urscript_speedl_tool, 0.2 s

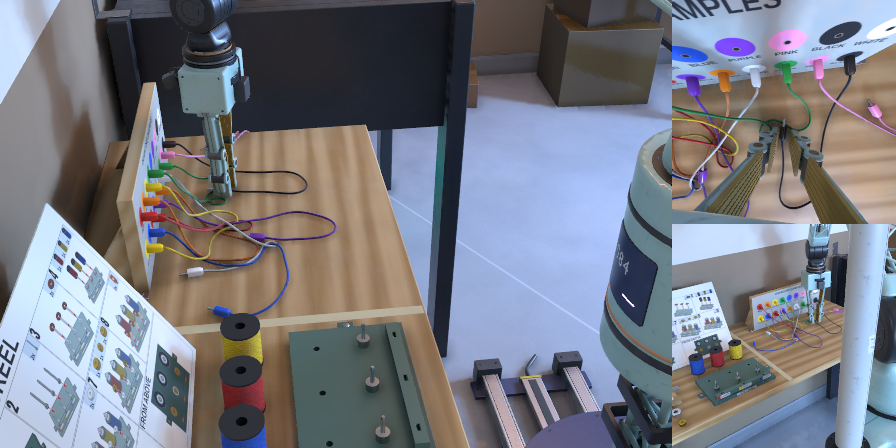R -223 739 1260, 0 100 1, 16 -1 99, 22. Base. Camera 766, -1 56 83, 100 2 0

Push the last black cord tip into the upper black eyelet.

speedl(in_tool([0.002, 0.000, 0.002, 0.00, 0.00, 0.00]), a=5)
rq_move(255)
set_base([0.000, 0.000, 0.00])
